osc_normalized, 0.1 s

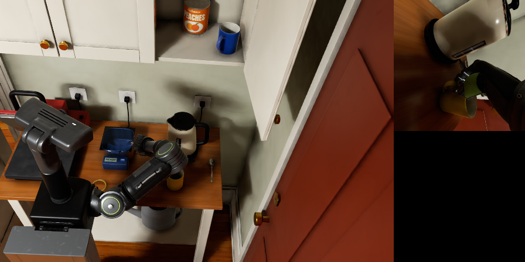R 436 -324 85, -27 -21 -94, 62 -79 0, 11, tips 16 36 113, 25 61 112, 7 64 114, -12 46 63, -26 44 58. Camera -543 -367 1444, 66 -5 -75, 1 -100 8

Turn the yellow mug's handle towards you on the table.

[-0.015, 0.019, -0.002, 0.002, -0.001, 0.109, 0.74, 0.000, 0.000, 0.000, 0.000, 0.000, 0.000, 0.000, 0.000, 0.000, 0.000, 0.000, 0.000, 0.000, 0.000, 0.000]
